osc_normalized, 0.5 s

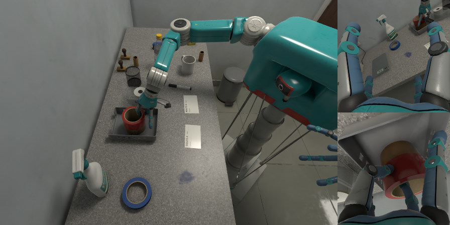R 567 -418 81, 33 -12 -94, 91 -22 35, 8, tips 0 -9 121, 80 0 120, 0 12 123, -81 0 120. L 403 150 320, 60 -78 -18, -74 -63 25, 126, tips 0 73 123, 73 0 123, 0 -73 123, -73 0 123. Camera 834 18 768, -42 -42 -80, -73 69 2

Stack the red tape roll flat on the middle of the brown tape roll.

[-0.001, -0.001, -0.017, 0.000, 0.000, 0.000, 0.76, 0.000, -0.160, 0.093, -0.022, 0.000, 0.020, 0.000, 0.257, 0.204, 0.017, 0.000, 0.019, 0.000, 0.000, 0.000, 0.000, 0.000, 0.000, -1.00, 0.000, 0.000, 0.000, 0.000, 0.000, 0.000, 0.000, 0.000, 0.000, 0.000, 0.000, 0.000]
